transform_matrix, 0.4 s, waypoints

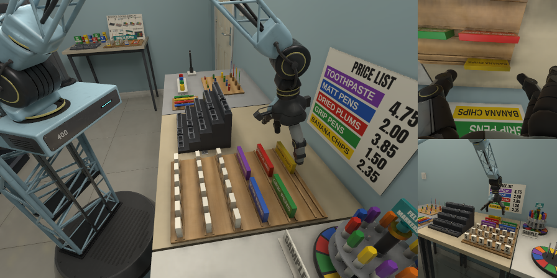R 843 165 102, 18 8 -98, -41 91 0, 134, tips 0 -80 176, 30 125 157, 0 78 178, -30 125 157. Base. Camera 748 -404 525, -23 76 -61, 96 27 -3
matrix: -0.894 -0.409 0.181 0.843 -0.401 0.912 0.082 0.165 -0.198 0.001 -0.980 0.102; gripper: 0.134; thumb: 0.000 -0.080 0.176; index: 0.030 0.125 0.157; middle: 0.000 0.078 0.178; ring: -0.030 0.125 0.157
base: 0.000 0.000 0.000

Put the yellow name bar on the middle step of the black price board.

matrix: -0.892 -0.410 0.191 0.848 -0.401 0.912 0.085 0.165 -0.209 -0.001 -0.978 0.057; middle: 0.000 0.077 0.178
